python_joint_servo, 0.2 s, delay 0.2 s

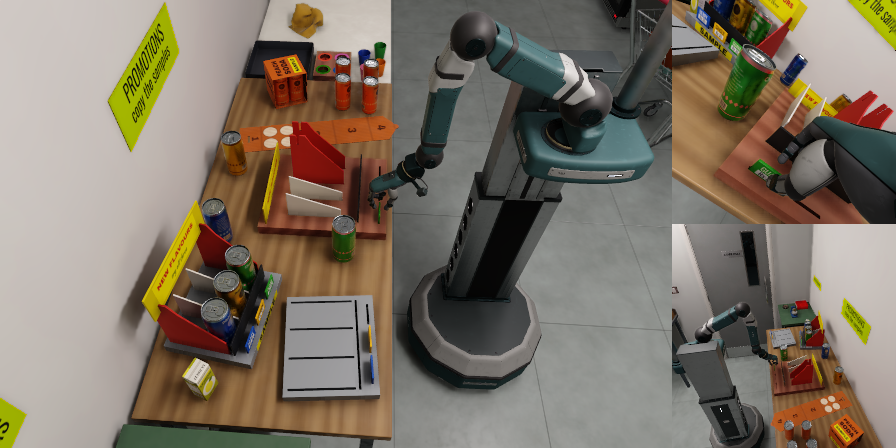R joints 91 55 124 -38 5, 68 -464 979, 5 -3 -100, -9 -100 3, 10, tips 15 29 124, 15 65 126, 7 44 74. Torso joints 890. Base. Camera 1041 -547 2110, -62 -3 -78, -5 100 -1
arm.servo_j([1.593, 0.961, 2.164, -0.659, 0.088])
arm.gripper.move(0.010)
arm.move_thumb(0.015, 0.029, 0.124)
arm.move_index(0.015, 0.065, 0.126)
arm.move_middle(0.007, 0.044, 0.074)
torso.move(0.890)
base.move(0.000, 0.000, 0.000)

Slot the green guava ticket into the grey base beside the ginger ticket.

arm.servo_j([1.591, 1.020, 2.132, -0.689, 0.089])
arm.gripper.move(0.002)
arm.move_thumb(0.015, 0.034, 0.124)
arm.move_index(0.015, 0.059, 0.125)
arm.move_middle(0.007, 0.043, 0.074)
